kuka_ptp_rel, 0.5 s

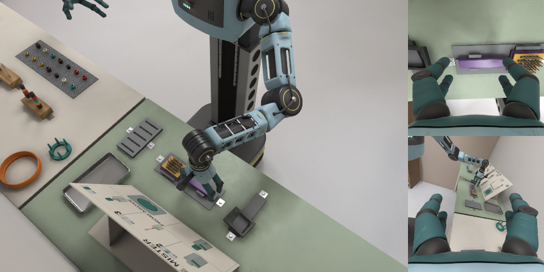R joints 34 117 -60 113 11 77 126, 340 -313 1146, 21 97 -15, 89 -12 43, 112, tips 19 -66 131, 19 66 131, -19 66 131, -19 -66 131. L joints 44 41 -32 81 55 -105 107, 527 329 928, -2 -3 -100, -3 -100 3, 90, tips 19 53 131, 19 -53 131, -19 -53 131, -19 53 131. Torso joints 739. Base. Camera 891 668 1920, -42 -37 -83, -63 78 -3

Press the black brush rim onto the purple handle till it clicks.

L: PTP_REL {A1 4.58, A2 3.88, A3 1.37, A4 -15.90, A5 -0.20, A6 3.51, A7 -18.48}
L: GRIP(90.9)
